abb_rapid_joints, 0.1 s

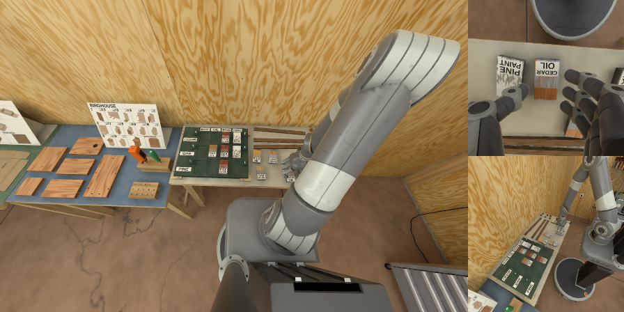R joints 30 32 1 135 -6 14 -120, 380 -173 66, 0 0 -100, 0 100 0, 54, tips 0 -40 176, 30 38 178, 0 38 178, -30 37 178. Torso joints 866. Base. Camera 7 157 878, 50 1 -87, 1 -100 0
MoveAbsJ [29.7,32.3,1.1,135.3,-5.5,14.3,-120.2], vmax, fine, tool0;
g_MoveTo 54.3;
Set_thumb [0.0,-39.7,175.6];
Set_index [30.3,37.5,178.0];
Set_middle [0.0,38.0,178.0];
Set_ring [-30.3,37.2,178.0];
Set_torso [866.1];
Set_base [0.0,0.0,0.0];

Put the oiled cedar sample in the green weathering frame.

MoveAbsJ [29.6,33.6,1.0,135.0,-5.4,13.2,-119.8], vmax, fine, tool0;
g_MoveTo 55.0;
Set_thumb [0.0,-40.1,175.7];
Set_index [30.3,37.3,178.0];
Set_middle [0.0,38.3,178.0];
Set_ring [-30.3,37.0,177.9];
